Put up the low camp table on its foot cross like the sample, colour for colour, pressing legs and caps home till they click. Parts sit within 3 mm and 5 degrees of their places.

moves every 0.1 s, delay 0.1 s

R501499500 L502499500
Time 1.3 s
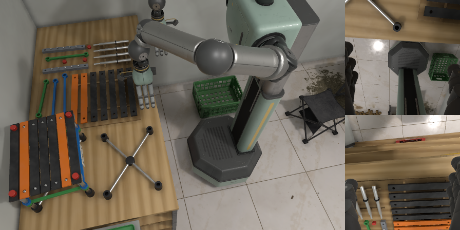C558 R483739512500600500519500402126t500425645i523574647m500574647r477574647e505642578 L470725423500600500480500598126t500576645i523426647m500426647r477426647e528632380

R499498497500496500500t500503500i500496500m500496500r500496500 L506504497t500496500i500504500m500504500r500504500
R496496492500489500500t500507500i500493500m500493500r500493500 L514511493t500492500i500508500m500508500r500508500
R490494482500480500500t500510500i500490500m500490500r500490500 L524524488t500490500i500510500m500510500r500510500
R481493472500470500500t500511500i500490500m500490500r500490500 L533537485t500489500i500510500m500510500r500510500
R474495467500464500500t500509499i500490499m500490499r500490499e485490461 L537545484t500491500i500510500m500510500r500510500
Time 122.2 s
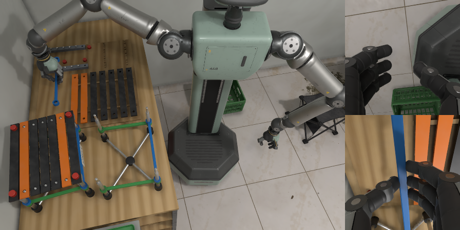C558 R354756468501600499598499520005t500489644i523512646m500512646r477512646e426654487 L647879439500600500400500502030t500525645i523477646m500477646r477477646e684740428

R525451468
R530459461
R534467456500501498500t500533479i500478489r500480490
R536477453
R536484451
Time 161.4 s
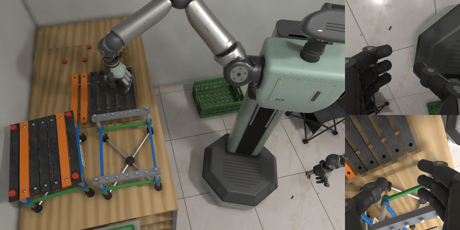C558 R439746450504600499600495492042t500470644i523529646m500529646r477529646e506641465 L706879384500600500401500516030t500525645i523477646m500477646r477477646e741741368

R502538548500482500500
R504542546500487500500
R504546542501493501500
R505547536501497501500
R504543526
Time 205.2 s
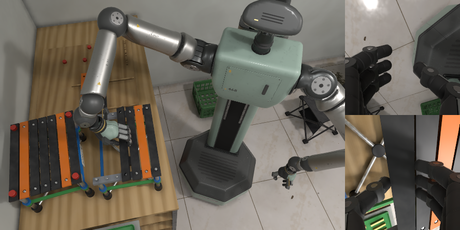C558 R448747376540591506590459516032t500475645i523524646m500524647r477524646e449649439 L657880381500600500405500531030t500525645i523477646m500477646r477477646e689741359

R501499501t500497500i500503500m500503500r500503500
Rt500496500i500505500m500505500r500505500
R501497501t500495500i500504500m500504500r500503500
R501488501t500497500i500502500r500502500e501498501
R500476503
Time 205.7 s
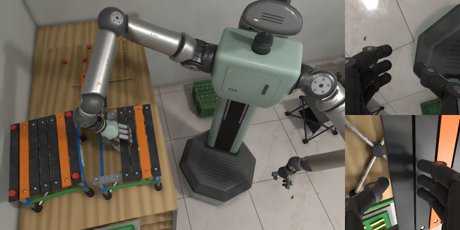C558 R448745376540591506590459516041t500470645i523529646m500529647r477528647e449649439 L657880381500600500405500531030t500525645i523477646m500477646r477477646e689740359

R495465514499500503500t500499500
R489460528499500505500
R484470544499500506500
R478483554499500507500
R475495558499500507500e511492540
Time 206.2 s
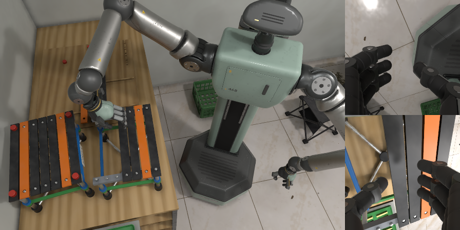C558 R441730393532595503593468516042t500470645i523529646m500529647r477528647e455641456 L657880381500600500405500531030t500525645i523477646m500477646r477477646e689741359

R475503558500499506500e513493537
R476511557500500506500e511499535
R476517557500500506500
R476522555500500506500
R477525552500500506500
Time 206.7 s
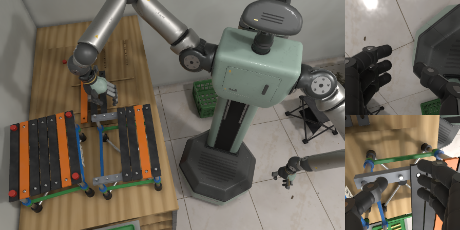C558 R427737423521598501596479517042t500470645i523529646m500529647r477528647e461641476 L657880381500600500405500531030t500525645i523477646m500477646r477477646e689741359

R478530551500500505500
R479533550500500505500
R479536548500500505500
R480537546500500505500
R481540544500500505500
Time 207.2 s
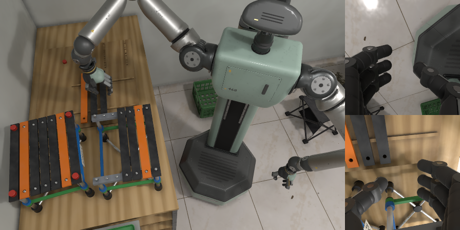C558 R415755448513599501598487517042t500470645i523529646m500529647r477528647e462647487 L657879381500600500405500531030t500525645i523477646m500477646r477477646e689741359

R481542543499500505500
R482543540499500505500e493513505
R484543538499500505500e491515502
R487538533500500504500
R490530524
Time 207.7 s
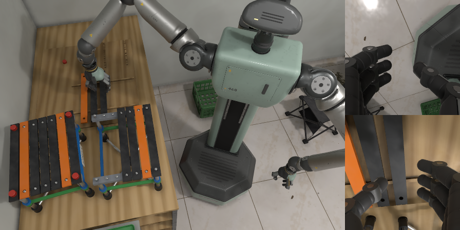C558 R406779469506600499598494517042t500470645i523529646m500529647r477528647e458656491 L657880381500600500405500531030t500525645i523477646m500477646r477477646e689741359

R494520515
R497512508
R499505503500500501500
hold
hold
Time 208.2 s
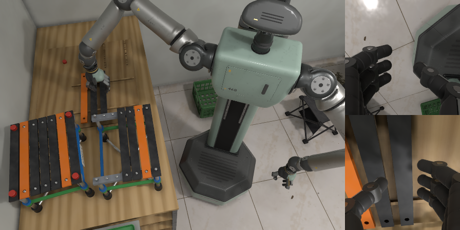C558 R404786473505600499598495517042t500470645i523529646m500529647r477528647e455660490 L657879381500600500405500531030t500525645i523477646m500477646r477477646e689740359

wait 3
R502498501
hold
hold
R501499500
hold
R501501500t500501500i500499500m500498500r500498500
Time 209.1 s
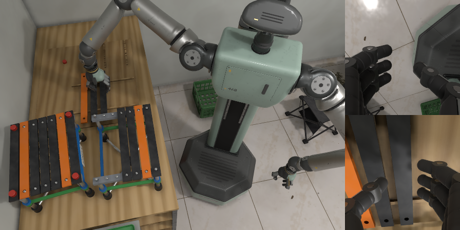C558 R404785473505600499598495517042t500470645i523529646m500529647r477528647e455660490 L657879381500600500405500531030t500525645i523477646m500477646r477477646e689741359

R503510501t500502500r500499500
R504520502t500510498i500495499m500494499r500494499
R503521501t500502500i500498500m500498500r500499500
R501517501t500507498i500496499m500496499r500496499
R502512501t500498501i500500501m500501500r500501500
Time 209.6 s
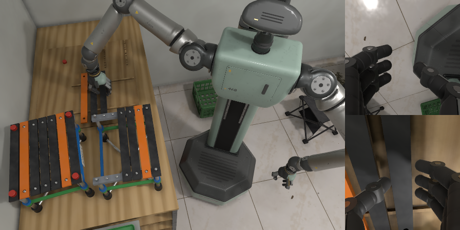C558 R405794473505600499598495517033t500475644i523526646m500525646r477525646e452665490 L657879381500600500405500531030t500525645i523477646m500477646r477477646e689741359

R502507501
R504504501t500496502
R504502501
Rt500499500
hold
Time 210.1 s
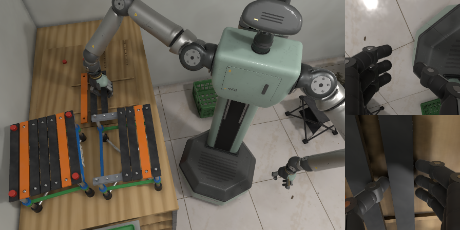C558 R406797473505600499598495517036t500472645i523526647m500526646r477526646e452666490 L657879381500600500405500531030t500525645i523477646m500477646r477477646e689741359

hold
R501500500t500504500i500496500m500497501r500498501
Rt500505500i500494500m500496501r500496501
R501500501m500495500
Rt500501500i500499500m500499500r500499500
Rt500514495i500492497m500493497r500493497
Rt500527488i500486495m500487495r500487495
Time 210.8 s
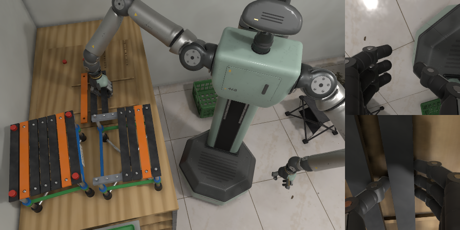C558 R406797473505600499598495517031t500475645i523523647m500523647r477523647e452666490 L657879381500600500405500531030t500525645i523477646m500477646r477477646e689741359

Rt500531485i500483494m500484494r500484494
Rt500529487i500485495m500486496r500486496
R501497500i500483494m500485495r500485495
R501486500t500529487m500484495r500484495
R501472501
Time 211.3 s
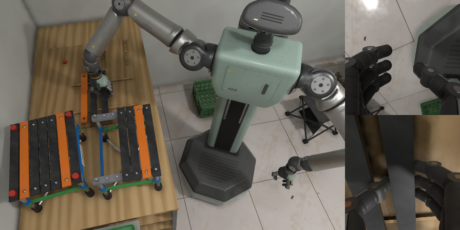C558 R406795473505600499598495517028t500477644i523522647m500522646r477522646e453665490 L657879381500600500405500531030t500525645i523477646m500477646r477477646e689741359

R502455501
R502440500
R502433498e525465504
R502435495
R502435489
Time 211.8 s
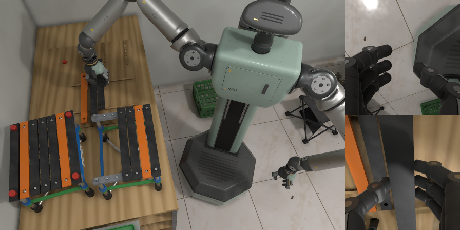C558 R406765472504600499598496517028t500477644i523522647m500522646r477522646e464648492 L657880381500600500405500531030t500525645i523477646m500477646r477477646e689741359

R503438483
R506443474
R508448464e510486494
R511461453500500496500e495501495
R514473445501500493500e484503482
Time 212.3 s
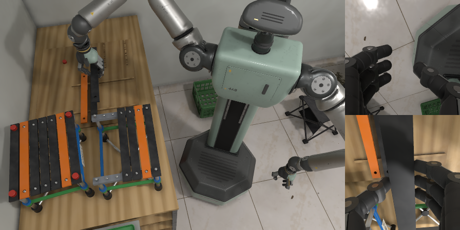C558 R409736456506600499598494518028t500477644i523522647m500522646r477522646e471638487 L657880381500600500405500531030t500525645i523477646m500477646r477477646e689740359

R515486441502500491500
R517493438502500489500
R519497437502501488500e479500453
R521499438501501488500e482500451
R522500441501500489500e484503454
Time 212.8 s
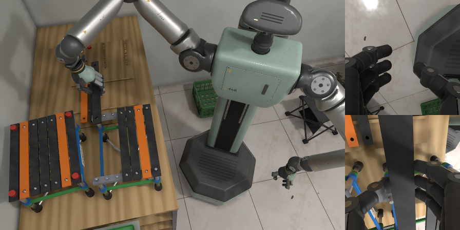C558 R419732423526597504595474516028t500477644i523522647m500522646r477522646e460638465 L657880381500600500405500531030t500525645i523477646m500477646r477477646e689741359

R523499441501500490500
R524500441501500492500
R525500441501500493500
R526501442
R527502443
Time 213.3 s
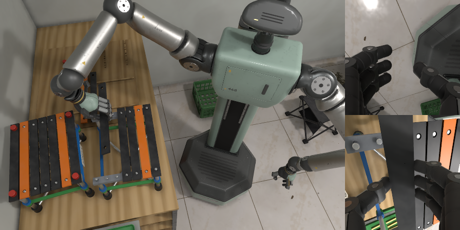C558 R432732391539592507591460515028t500477644i523522647m500522646r477522646e455641442 L657880381500600500405500531030t500525645i523477646m500477646r477477646e688740359

R523506454
R517511467e492514483
R509513482e492514491
R503511493
R501505499
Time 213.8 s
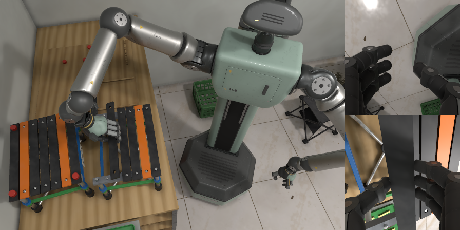C558 R439738375539592507591460514028t500477644i523522647m500522646r477522646e452646434 L657880381500600500405500531030t500525645i523477646m500477646r477477646e689741359

R501501501499501500500
hold
hold
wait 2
R500499501
R499499502
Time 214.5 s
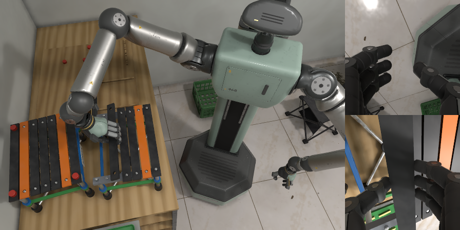C558 R439738375539592506591460514028t500477644i523522647m500522646r477522646e451647434 L657880381500600500405500531030t500525645i523477646m500477646r477477646e689741359

hold
hold
hold
R501507500500499499500
R501514500500499498500
R501515501500499498500
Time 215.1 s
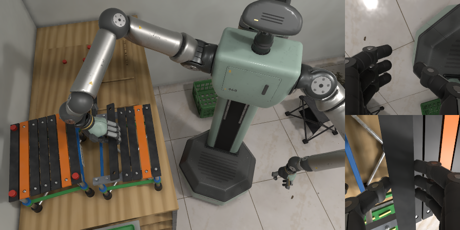C558 R439740375540591506590460515028t500477644i523522647m500522646r477522646e450649433 L657880381500600500405500531030t500525645i523477646m500477646r477477646e689741359

R500511501
R501509502
R501506501
R501504501
R501503501
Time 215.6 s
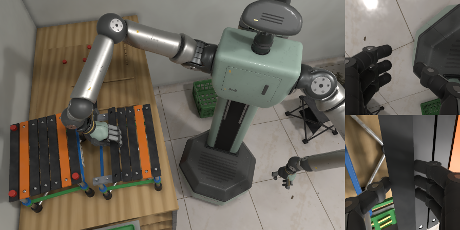C558 R439746375541591506590458515028t500477644i523522647m500522646r477522646e449651433 L657880381500600500405500531030t500525645i523477646m500477646r477477646e689741359

R501502501
hold
hold
R501499501t500522492i500487496m500489497r500488497
R501498501t500508498i500495499m500496499r500496499
Rt500499500i500501500m500501500r500501500
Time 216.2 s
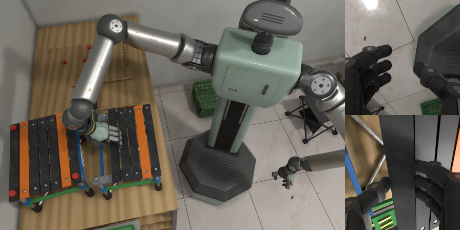C558 R439747375541591506590458515029t500476644i523522647m500522646r477522646e449651433 L657880381500600500405500531030t500525645i523477646m500477646r477477646e689741359

hold
Ri500501500m500501500r500501500
Rt500500499i500501500m500501500r500501500
Rt500498500i500503500m500503500r500503500
R501497501t500496500i500504500m500504500r500504500
R501487501t500496500
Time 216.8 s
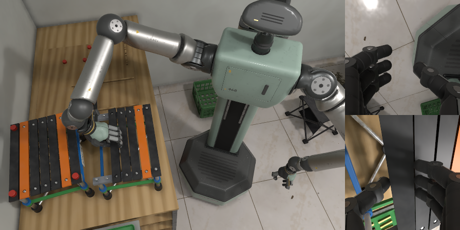C558 R439747375541591506590458515034t500473644i523525647m500525647r477525647e449651433 L657880381500600500405500531030t500525645i523477646m500477646r477477646e689741359

R499476503t500498500
R492465513t500499500i500502500
R483462527500500502500t500499500m500501500r500501500
R473469541499500504500
R468483550499499505500r500501500
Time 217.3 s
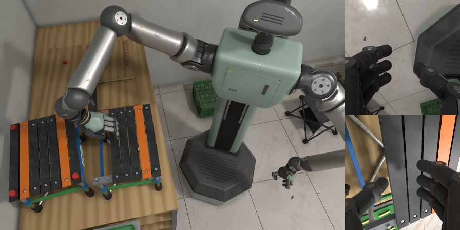C558 R434732382539592505591461516040t500470644i523529647m500528647r477528647e454641439 L657880381500600500405500531030t500525645i523477646m500477646r477477646e689741359

R466495553499499506500
R464503555500500507500
R465511555500500506500
R466516554500500506500
R467521553500500506500
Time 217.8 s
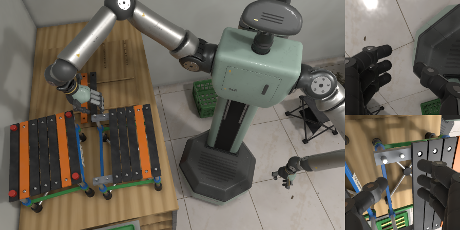C558 R415733410529596503594470517041t500470644i523529647m500528647r477529647e455641454 L657880381500600500405500531030t500525645i523477646m500477646r477477646e689741359

R468526552499500506500
R470529549499500506500
R471533549500500506500
R472535546500500506500
R473538545499500506500
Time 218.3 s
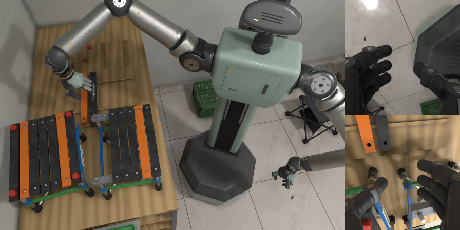C558 R398749437520598502597480517041t500470644i523529647m500528647r477529647e450650466 L657879381500600500405500531030t500525645i523477646m500477646r477477646e689741359

R475540544499500506500
R476541542500500506500
R477544541500500506500
R479544538499500505500
R483539531499500505500
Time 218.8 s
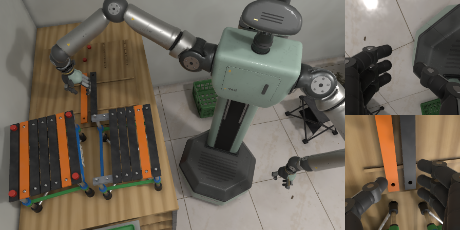C558 R384772460510599500598490517041t500470644i523529647m500528647r477529647e445665474 L657879381500600500405500531030t500525645i523477646m500477646r477477646e689741359

R487531523499500505500
R492520515
R497511509500500502500
R500505504
hold
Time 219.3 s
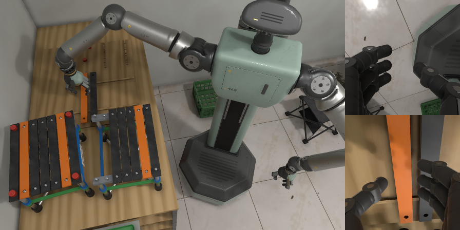C558 R379786469505600499598495517041t500470644i523529647m500528647r477529647e443673476 L657879381500600500405500531030t500525645i523477646m500477646r477477646e689741359

hold
hold
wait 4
R502509501500500501500t500502501i500497500m500498500r500497500
R502519502500501501500t500505499i500496499m500497499
R502522502t500500501i500498500m500499500r500499500
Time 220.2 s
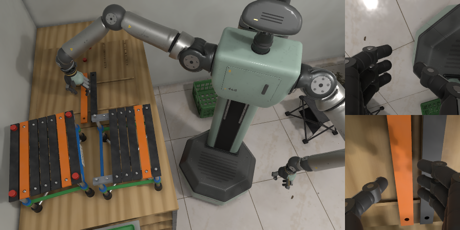C558 R379789469504600499598496517040t500470645i523528647m500528647r477528647e443675476 L657880381500600500405500531030t500525645i523477646m500477646r477477646e689741359

R500517501t500502500i500498500m500499500r500499500
R500512500t500510498i500494499m500495500r500494499
R500507500t500501500i500499500m500499500r500499500
R500503500i500501500
R499502500t500496501r500502500
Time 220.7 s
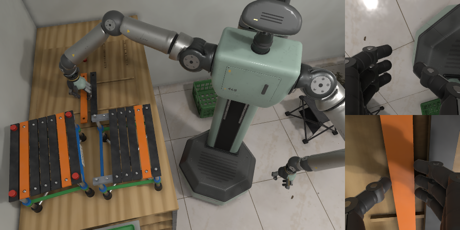C558 R378796469504600499599496516032t500475644i523524646m500525646r477525646e441680475 L657879381500600500405500531030t500525645i523477646m500477646r477477646e689741359

Rr500501500
R500500501
hold
hold
Rt500502500i500498500m500499500r500499500
R501499500t500505500i500495500m500496500r500495500
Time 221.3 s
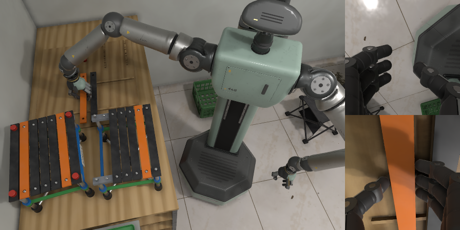C558 R378797469504600499599496516036t500472645i523526647m500526646r477526646e441681475 L657879381500600500405500531030t500525645i523477646m500477646r477477646e689741359

hold
Rt500505500i500495500m500496500
Rt500507498i500497499
Rt500521492i500490497m500491497r500490497
R501500501t500532484i500483494m500484494r500484494
Rt500531485
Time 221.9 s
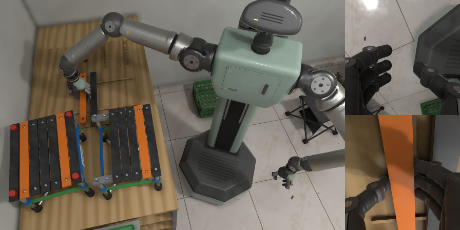C558 R378797469504600499599496516029t500476645i523522647m500523646r477523647e441681475 L657879381500600500405500531030t500525645i523477646m500477646r477477646e689741359

Rt500529486m500484495r500484494
Rt500528487r500484495
R501493501m500485495
R501482501
R502466501
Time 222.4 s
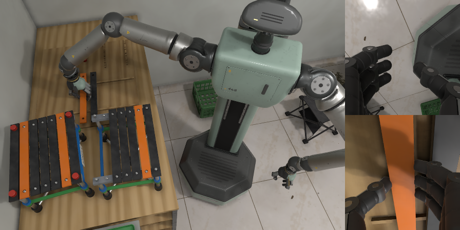C558 R378796469504600499599496516028t500477644i523522647m500522646r477523646e441679475 L657879381500600500405500531030t500525645i523477646m500477646r477477646e689741359

R504449503
R508439505500500498500
R512438505501500496500
R515441500501500494500
R518442494501500493500
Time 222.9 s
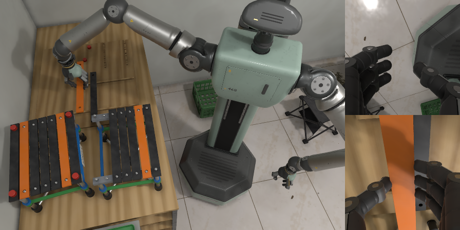C558 R381768471507600500598493516028t500477644i523522647m500523646r477523646e448659475 L657880381500600500405500531030t500525645i523477646m500477646r477477646e689741359

R522446486501500493500
R524449479501500493500
R527455471501500492500
R528461463501500492500t500527488
R528469457501500493500
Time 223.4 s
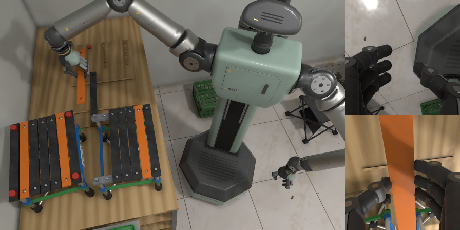C558 R393741460520598502597480516028t500477644i523522647m500523646r477523646e456642465 L657879381500600500405500531030t500525645i523477646m500477646r477477646e689741359

R528476453501500493500
R528481449501500493500
R527487447500500494500
R526491447500500495500
R525495448500500495500e497502481
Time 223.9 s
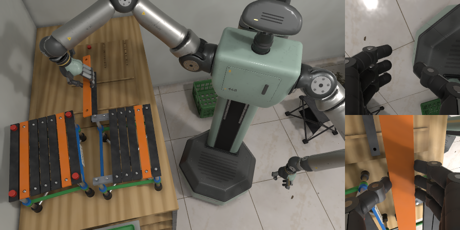C558 R407730433531595504594469516028t500477644i523522647m500522646r477523646e459636453 L657880381500600500405500531030t500525645i523477646m500477646r477477646e689741359

R524498445500501495500
R522502446500501496500
R522505444500500496500
R522507445500500496500
R521509445
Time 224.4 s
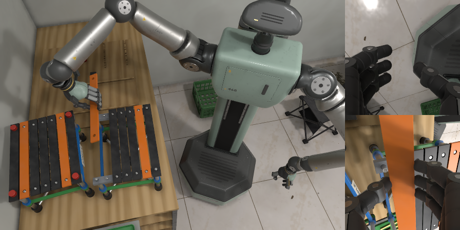C558 R420731403539592506591461515028t500477644i523522647m500522646r477523646e456640439 L657879381500600500405500531030t500525645i523477646m500477646r477477646e689741359

R520510447
R519511451
R515511460499500500500
R510509472
R506507483
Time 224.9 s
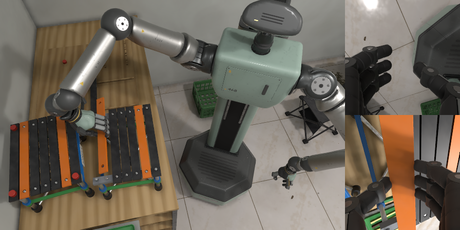C558 R429737377540591506590459515028t500477644i523522647m500522646r477523646e454646427 L657880381500600500405500531030t500525645i523477646m500477646r477477646e689741359

R502503492
hold
R501499501
hold
hold
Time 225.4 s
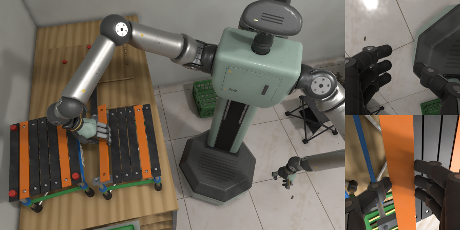C558 R430738374540591506590460515028t500477644i523522647m500522646r477523646e453647426 L657880381500600500405500531030t500525645i523477646m500477646r477477646e689741359

hold
hold
R500499502
hold
R500499501
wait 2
R500506501500500499500
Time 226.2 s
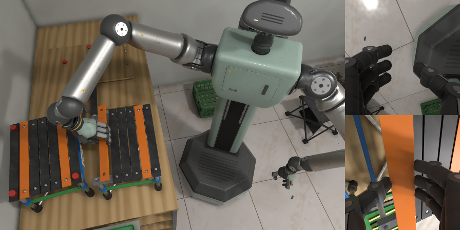C558 R429738374540591506590460515028t500477644i523522647m500522646r477523646e453647426 L657880381500600500405500531030t500525645i523477646m500477646r477477646e689741359

R500513500
R500515500
R500512501
R500508501
R501505501
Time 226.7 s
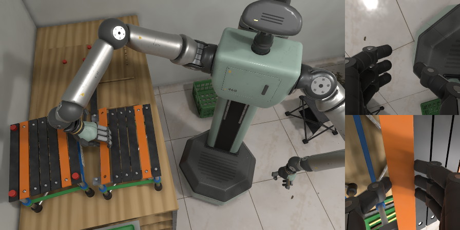C558 R429745374541591506590459515028t500477644i523522647m500522646r477523646e451650426 L657880381500600500405500531030t500525645i523477646m500477646r477477646e689741359

R501504501
R501504501
hold
hold
Rt500520492i500487496m500488496r500488496
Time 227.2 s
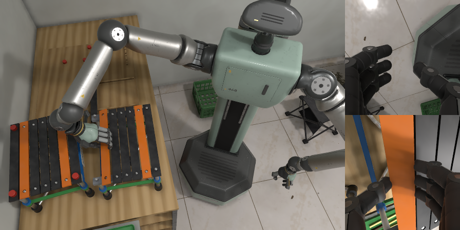C558 R429747373541591506590459515028t500477644i523522647m500523646r477523646e450651426 L657880381500600500405500531030t500525645i523477646m500477646r477477646e689741359

R501499501t500507498i500496499m500496499r500496499
Rt500499500i500501500m500501500r500501500
hold
Ri500501500m500501500r500501500
Rt500499500i500501500m500501500r500501500
Rt500497500i500503500m500503500r500503500
R500497501t500495500i500505500m500504500r500504500
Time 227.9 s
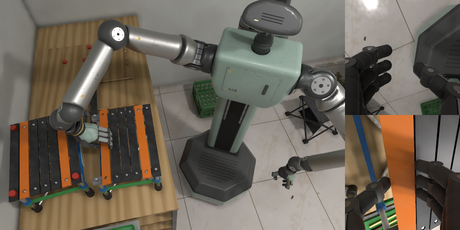C558 R429747373541591506590459515033t500475644i523525647m500525646r477525647e450651426 L657880381500600500405500531030t500525645i523477646m500477646r477477646e689741359

R501487501i500503500
R500476503i500502500
R496467515500500503500
R490464529499500505500
R484474544499500506500
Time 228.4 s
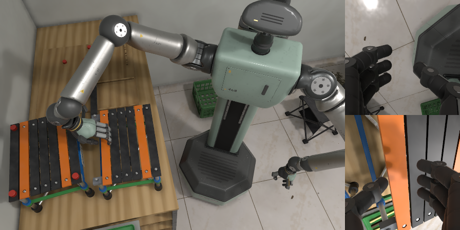C558 R427736377538592505591461515041t500470644i523528647m500529646r477529647e455643431 L657880381500600500405500531030t500525645i523477646m500477646r477477646e689741359

R480486554499500506500
R477496558499500506500
R477502557500500506500
R478508558500500506500
R479512556500500506500
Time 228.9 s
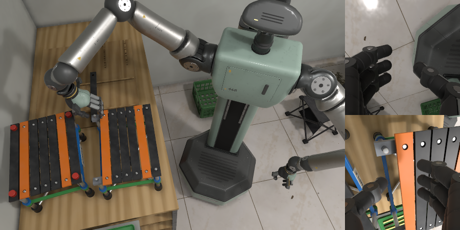C558 R416732406528596503595472515041t500470644i523528647m500529646r477529647e456639453 L657879381500600500405500531030t500525645i523477646m500477646r477477646e689741359

R479518557500499506500
R480522555500499506500
R481527553500500505500
R481530552499500505500
R482533550499500505500
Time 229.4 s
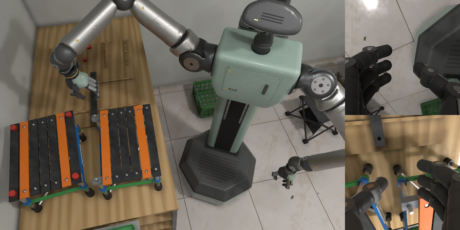C558 R405745435518598502597482516041t500470644i523528647m500529646r477529647e456644470 L657880381500600500405500531030t500525645i523477646m500477646r477477646e689741359

R484536547500500505500
R485539545500500505500
R486542543500500505500
R487543540500500505500
R488544537499500505500
